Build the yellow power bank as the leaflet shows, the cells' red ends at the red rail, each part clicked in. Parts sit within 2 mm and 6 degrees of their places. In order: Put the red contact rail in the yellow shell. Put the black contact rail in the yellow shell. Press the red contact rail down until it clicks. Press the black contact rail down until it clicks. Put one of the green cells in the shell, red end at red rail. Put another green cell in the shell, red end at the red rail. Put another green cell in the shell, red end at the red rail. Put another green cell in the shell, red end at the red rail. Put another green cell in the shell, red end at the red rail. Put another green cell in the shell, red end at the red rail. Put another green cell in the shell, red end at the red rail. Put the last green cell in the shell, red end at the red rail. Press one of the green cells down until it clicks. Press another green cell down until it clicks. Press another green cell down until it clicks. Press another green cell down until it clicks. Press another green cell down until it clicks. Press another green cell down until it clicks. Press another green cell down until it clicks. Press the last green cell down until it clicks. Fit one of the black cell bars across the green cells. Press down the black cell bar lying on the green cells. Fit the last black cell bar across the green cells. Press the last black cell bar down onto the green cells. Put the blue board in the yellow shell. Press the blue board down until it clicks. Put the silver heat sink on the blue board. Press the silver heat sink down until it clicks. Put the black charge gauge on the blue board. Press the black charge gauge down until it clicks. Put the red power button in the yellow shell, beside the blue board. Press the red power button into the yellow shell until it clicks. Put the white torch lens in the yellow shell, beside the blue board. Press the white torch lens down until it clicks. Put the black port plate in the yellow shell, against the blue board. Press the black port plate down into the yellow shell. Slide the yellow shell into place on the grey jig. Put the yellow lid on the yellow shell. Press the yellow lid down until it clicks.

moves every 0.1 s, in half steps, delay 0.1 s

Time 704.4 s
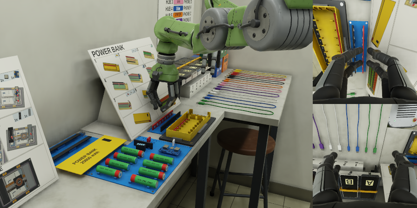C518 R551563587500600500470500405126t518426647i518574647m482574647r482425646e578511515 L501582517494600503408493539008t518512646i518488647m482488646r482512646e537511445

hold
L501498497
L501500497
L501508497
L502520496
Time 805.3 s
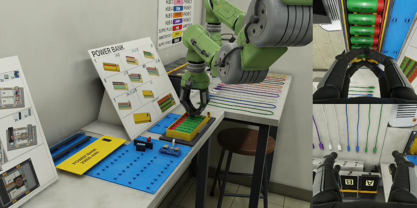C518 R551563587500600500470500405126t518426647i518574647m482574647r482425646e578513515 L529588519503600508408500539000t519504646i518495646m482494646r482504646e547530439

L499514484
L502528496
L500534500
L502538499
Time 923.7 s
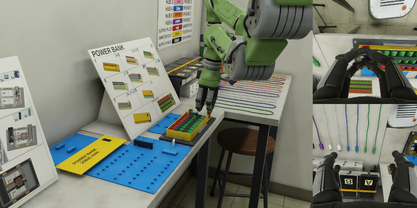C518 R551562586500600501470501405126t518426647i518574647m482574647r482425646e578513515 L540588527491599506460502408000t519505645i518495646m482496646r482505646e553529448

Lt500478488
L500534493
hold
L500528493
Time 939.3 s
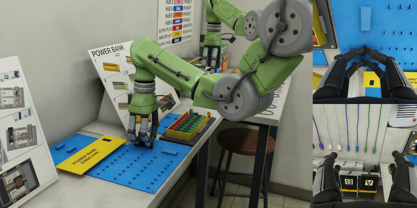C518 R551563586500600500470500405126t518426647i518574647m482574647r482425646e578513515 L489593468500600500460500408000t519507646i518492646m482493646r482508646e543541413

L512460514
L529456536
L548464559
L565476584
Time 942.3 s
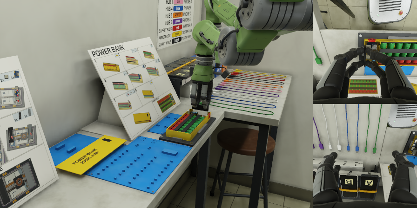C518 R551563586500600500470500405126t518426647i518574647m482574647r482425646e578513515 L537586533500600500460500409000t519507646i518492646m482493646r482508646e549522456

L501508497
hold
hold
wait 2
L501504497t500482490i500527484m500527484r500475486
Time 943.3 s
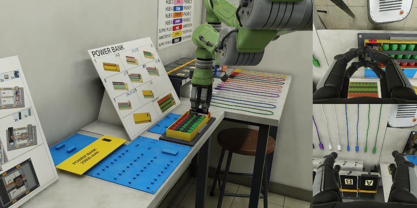C518 R551563586500600500470500405126t518426647i518574647m482574647r482425646e578513515 L537589533499600500459500409000t519506646i518493646m482493646r482507645e549522457

Lt500501500i500499500m500499500r500501500
Lt500502500i500499500m500499500r500502500
Lt500502500i500498500m500499500r500502500
Lt500502500i500498500m500498500r500502500
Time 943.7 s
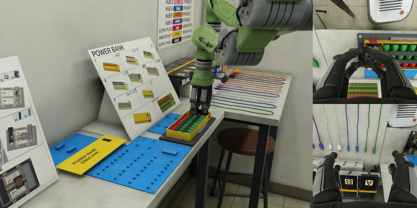C518 R551563586500600500470500405126t518426647i518574647m482574647r482425646e578513515 L537590533499600500460500409001t519508646i518491647m482491647r482509646e549522457

Lt500504500i500496500m500496500r500504500
Li500496500m500495500
Lt500503501
Lm500498500r500503501
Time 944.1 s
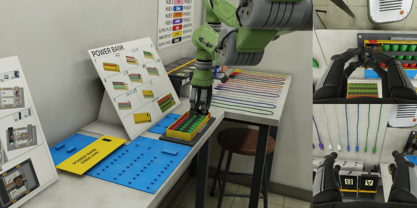C518 R551563586500600500470500405126t518426647i518574647m482574647r482425646e578513515 L537590533499600500460500409010t519513646i518486647m482486647r482512646e549522457

L502496496r500504501
L502488496
L501482497r500504502
L501486497r500501501
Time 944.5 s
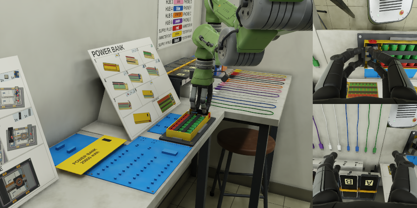C518 R551563586500600500470500405126t518426647i518574647m482574647r482425646e578513515 L537589533499600500459500409012t519514647i518485647m482485647r482515646e549522456

hold
Lr500498499
L502498499t500496500i500503500m500503500r500496499
Lt500494500i500505500m500505500r500494500
Lt500494500i500505500m500505500r500495500
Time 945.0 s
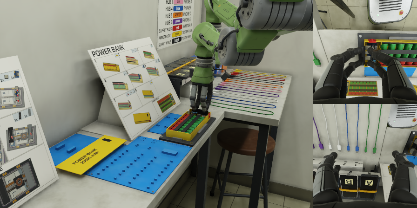C518 R551563586500600500470500405126t518426647i518574647m482574647r482425646e578513515 L537588533499600500460500409009t519512647i518487647m482487647r482513647e549522456

Lt500494500i500505500m500505500r500495500
Li500505500m500505500r500494500
L499502498500498500500i500505500m500505500r500495500
L499506498500496500500t500493497i500509496m500509496r500491496
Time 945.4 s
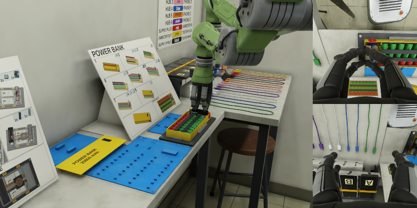C518 R551563586500600500470500405126t518426647i518574647m482574647r482425646e578513515 L537588533499600500460500408000t519506647i518492647m482492647r482507647e549522456

L499512498
L499520496t500493497i500508496m500508496r500492496
L499530496i500508496m500508496r500491496
L499540496t500493497i500510496m500509496r500490496
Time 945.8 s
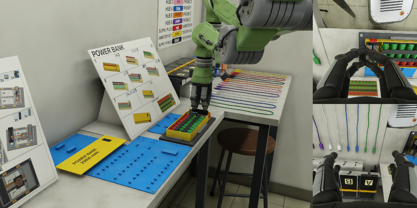C518 R551562586500600500470500405126t518426647i518574647m482574647r482425646e578513515 L536588534500600501461500408000t519503646i518495645m482495645r482505646e549521457

L501542494t499492497i500511495m500510496r500489495
Lt499491497i500512495m500511495r500487495
Lt499491496i500513494m500513494r500486494
Lt500490496i500515493m500514494r500484493
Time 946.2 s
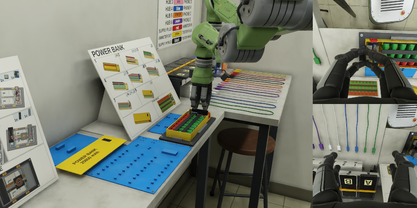C518 R551562585500600501470501405126t518426647i518574647m482574647r482425646e578513515 L536588534500600501461501408000t519503645i518495645m482496645r482506645e548520458

L500536493
L500514493t499494499i500508497m500507498r500491497
L500494493497502499500
L499490496500510500500m500506497r500492497
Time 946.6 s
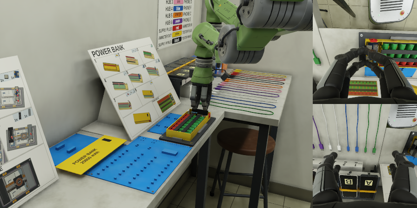C518 R551563586500600501470500405126t518426647i518574647m482574647r482425646e578513515 L536588534499600501461500408000t519502645i518494646m482496645r482506646e548521458

L501492497503524501500m500507497r500491497
L504492499503550501500t500492496i500512495m500509496r500489495
L507494503503576501500i500514493m500510495r500487494
L507496507503592501500t500490495i500515493m500511495r500484492
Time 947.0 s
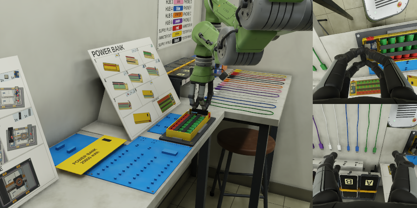C518 R551563586500600500470500405126t518426647i518574647m482574647r482425646e578513515 L536587534500600501438500421000t518503647i518492647m482498645r482510648e549522457

L505498511503598501500t500490495i500517492m500509495r500479490
L505498518506602501500t500489494i500518491r500475488
L505498525507604500500t500488493i500519490m500505497r500471487
L507498534507602500500i500520490m500504498r500467486
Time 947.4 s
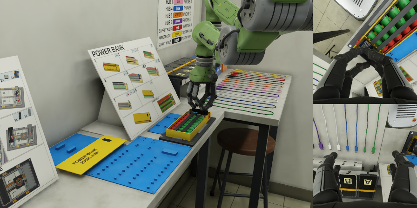C518 R551562585500600501470501405126t518426647i518574647m482574647r482425646e578513515 L537587531500600501403500477000t518503646i518492647m482508640r482521650e549521456

L511498544509596499500t500490495i500517492m500500501r500469488
L517498542506572498500t500498499i500506498m500489506r500481494
L511504516503544501500t500499499i500505498r500487495
L504502499503522501500
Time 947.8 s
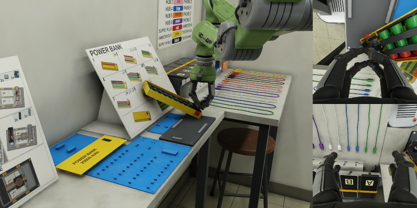C518 R551563588500600500470500405126t518426647i518574647m482574647r482425646e578513515 L538587538501600503406500533000t518504646i518492647m482499644r482510648e549519459

L499506488m500501499
L498516487t499493497i500509496m500507497r500489496
L501524494502500499500t499492496i500509496m500508496r500488495
L501532497t499491495i500510496m500510495r500487494
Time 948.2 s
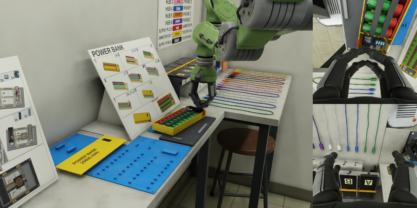C518 R551562585500600501470501405126t518426647i518574647m482574647r482425646e578513515 L538587537501600505408499539000t519506647i518494645m482495646r482507647e549519459

L501540497t499490495i500511496m500511494r500487493
L498540494t499489495i500513496m500512494r500485492
Lt499488495i500514497m500514493r500484492
L497538492t499487495i500515497m500515493r500483492
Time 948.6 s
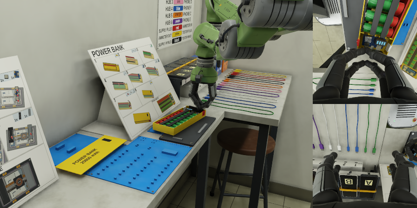C518 R551562586500600501470500405126t518426647i518574647m482574647r482425646e578513515 L538588538501600505408499539000t519505646i518495642m482495645r482506646e549518460

Lt499486494i500516496m500516492r500482491
Li500518495m500517492r500481490
L497530492t499485493i500519494m500519491r500479489
L497520492t499484492i500520493m500520489r500478488
L498510494t499483491i500521492m500521488r500477487
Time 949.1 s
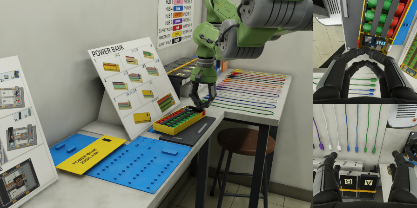C518 R551562586500600501470500405126t518426647i518574647m482574647r482425646e578513515 L538588538501600505408499539000t520505646i518495643m482496645r482506646e549518460

L501502494
L501498494t499488494i500515495m500515492r500483491
L500494493t499497498i500504500m500504498r500494497
L500490493t499509500i500491502m500490501r500507500
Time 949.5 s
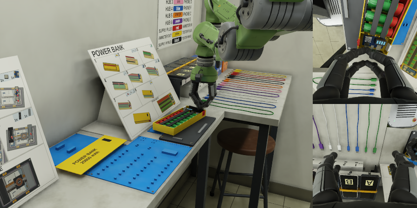C518 R551563587500600500470500405126t518426647i518574647m482574647r482425646e578513515 L539587538502600504408500539000t519505647i518495644m482496645r482506647e549519459

L500486493t499515500i500485501m500484501r500514500
L491482484500502500500t500518500i500480501m500480501r500519500
L480482475498504501500t500518500i500480501m500480501r500520500
L469490463498506501500t500517500i500480500m500481500r500519500
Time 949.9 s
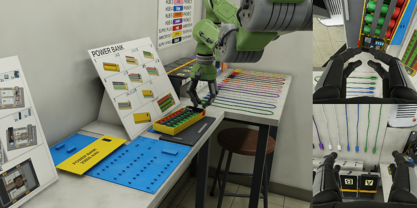C518 R551563586500600500470500405126t518426647i518574647m482574647r482425646e578513515 L538585536502600505408500540022t518520647i518482646m482482646r482518646e549521457

L463496453498508501500t500517500i500481500m500481500r500519500
L459500448497510502500t500517500i500481500m500481500r500519500
L459500448497510502500t500517500i500482500m500482500r500518500
L460500450497510502500
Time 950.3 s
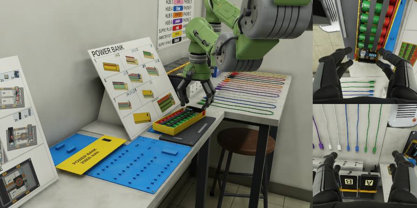C518 R551563586500600500470500405126t518426647i518574647m482574647r482425646e578513515 L531583529501600504410499544062t518539647i518462647m482461647r482539647e546525450

L459500451497510502500
L459500451496510501500
L463502453496508501500
L472502463497506502500i500499500m500499500r500501500
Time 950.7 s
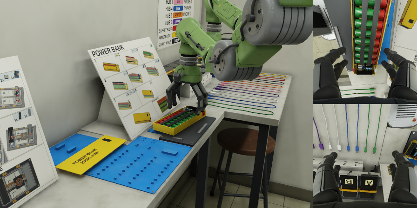C518 R551563586500600500470500405126t518426647i518574647m482574647r482425646e578513515 L521583517500600502414499552090t518553647i518447647m482447647r482553647e544529443

L483500475498504501500
L494498487
hold
hold
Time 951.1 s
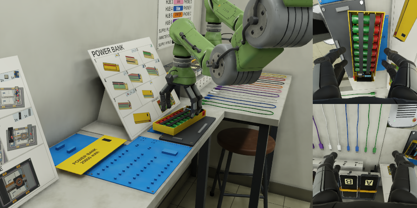C518 R551563586500600500470500405126t518426647i518574647m482574647r482425646e578513515 L516584511500600500416500554091t518553647i518446647m482446647r482554647e543530439

hold
L501500497
hold
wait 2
L501508497t500498500i500502500m500502500r500498500
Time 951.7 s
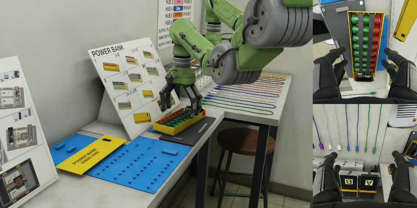C518 R551563586500600500470500405126t518426647i518574647m482574647r482425646e578513515 L516584511500600500416500554091t518553647i518446647m482446647r482554647e543530439

L501518497t500493500i500509500m500509500r500491500
L502526496t500498500i500503500m500502500r500497500
L501530497500502500500t500502500i500498500m500498500r500502500
L502526499i500496500r500504500
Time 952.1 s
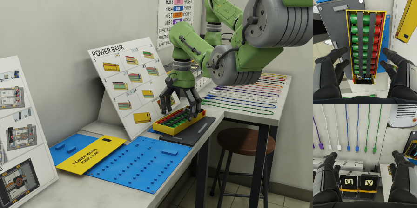C518 R551563586500600500470500405126t518426647i518574647m482574647r482425646e578513515 L516587511500600500416500554081t518549647i518452647m482451647r482548647e543531439

L502516499
hold
hold
L502500496
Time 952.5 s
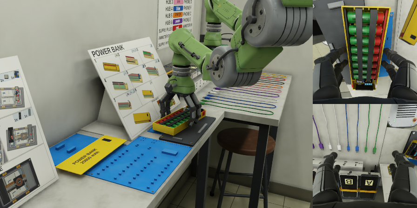C518 R551563586500600500470500405126t518426647i518574647m482574647r482425646e578513515 L516591512500600500417500555089t518553647i518448647m482448647r482552647e543531439

Lt500495500i500502500m500502500r500498500
Lt500493500i500504500m500508500r500495500
Li500505500m500509500
Lt500498500i500505500m500504500r500495500
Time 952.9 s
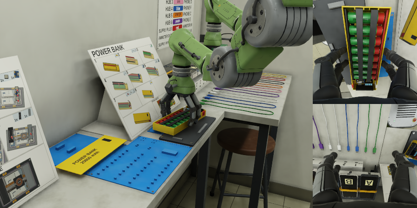C518 R551563586500600500470500405126t518426647i518574647m482574647r482425646e578513515 L516591511500600500417500555081t518548647i518450647m482452647r482549647e543531439

L501498497t500504500i500505500r500495500
Lt500503500i500501500m500501500r500499500
Lt500490500i500517499m500518499r500483499
Lt500476497i500533494m500534493r500466494
Lt500469494i500544488m500544487r500454488
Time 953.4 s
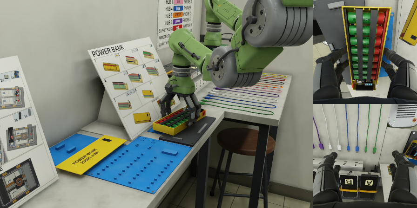C518 R551563586500600500470500405126t518426647i518574647m482574647r482425646e578513515 L516591511500600500416500555077t518548647i518455647m482455647r482547647e543531439

hold
Lt500473495i500540490m500541489r500458490
Lt500476497i500537492m500538491r500461492
Lt500478497i500534493m500535492r500464493
Lt500480497i500532494m500533493r500466494
Li500531494m500532493r500467494
Lt500481498m500531494r500468495
hold
hold
L501496497
Lt500480498m500532494r500467494
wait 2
L502490499
L503486498500498500500
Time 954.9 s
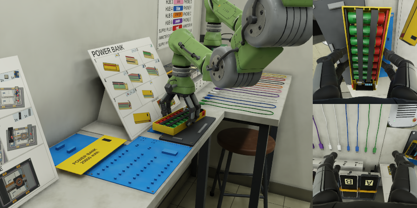C518 R551563586500600500470500405126t518426647i518574647m482574647r482425646e578513515 L516591511500600500416500555074t518546647i518456647m482456647r482546647e543532439

L507486493501494502500
L515488487502492503500
L521492481502490503500
L522492480504488502500
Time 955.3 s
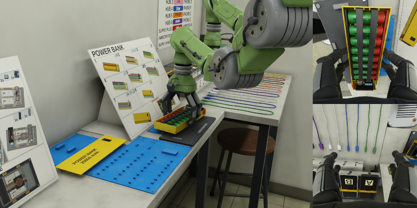C518 R551563587500600500470500405126t518426647i518574647m482574647r482425646e578513515 L518590510499600500415499552074t518546647i518456647m482456647r482546647e544532437

L524496481504488502500
L522496482504488502500
L519498482502488503500
L515498487501490502500
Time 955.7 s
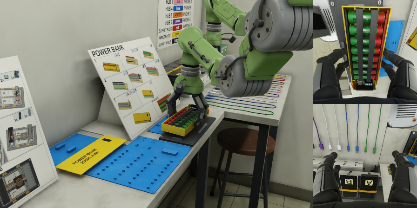C518 R551563586500600500470500405126t518426647i518574647m482574647r482425646e578513515 L522589507497600503411496545074t518546647i518456647m482456647r482546647e547535431

L510498490
hold
hold
hold
